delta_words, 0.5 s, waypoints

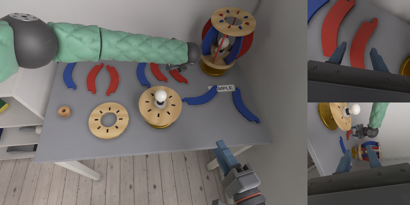R 190 501 139, -28 19 94, -6 -98 18, 38. L 102 656 591, -17 86 47, 94 0 33, 60. Base. Camera 697, 0 86 51, 100 0 0

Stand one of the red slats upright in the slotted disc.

R right 0 L left 1 down 26 away 5 tipaway 0 close 5 B500500500
